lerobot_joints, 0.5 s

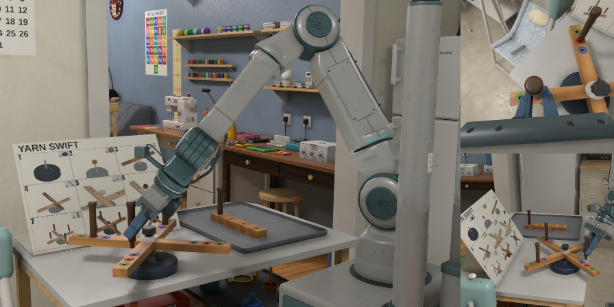R joints -10 25 50 123 88 -27 94, 411 404 972, 48 38 -79, 63 -78 1, 15. Torso joints 497. Camera -580 978 1310, 75 -64 -15, -64 -76 1
{"j1.pos": -10.2, "j2.pos": 25.4, "j3.pos": 50.2, "j4.pos": 123.5, "j5.pos": 87.8, "j6.pos": -26.7, "j7.pos": 94.3, "grip.pos": 13, "t1.pos": 497.0}

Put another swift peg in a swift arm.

{"j1.pos": -12.0, "j2.pos": 27.3, "j3.pos": 49.7, "j4.pos": 123.0, "j5.pos": 84.3, "j6.pos": -27.6, "j7.pos": 97.5, "grip.pos": 0, "t1.pos": 497.0}
